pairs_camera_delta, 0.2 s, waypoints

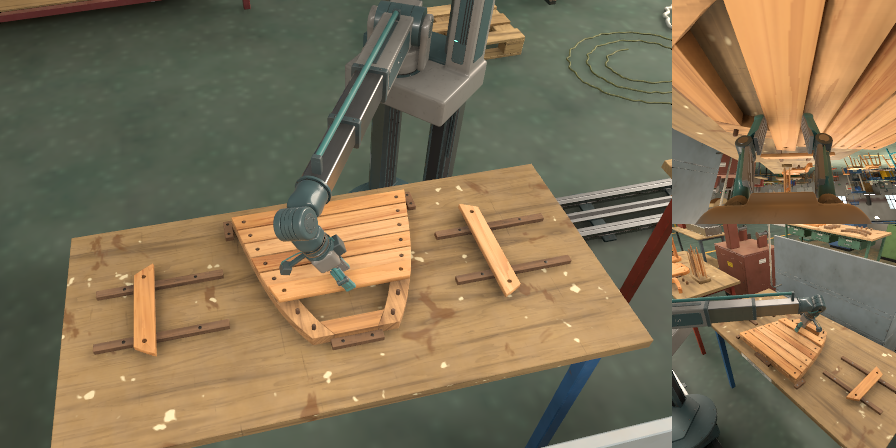R 23 120 1383, 46 52 72, -23 -71 67, 45. Base. Camera 1156, 0 -69 -73

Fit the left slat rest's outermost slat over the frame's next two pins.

position x=+0 y=+4 z=+5 grip=-9 | base forward=+0 left=+0 turn_left=+0.0
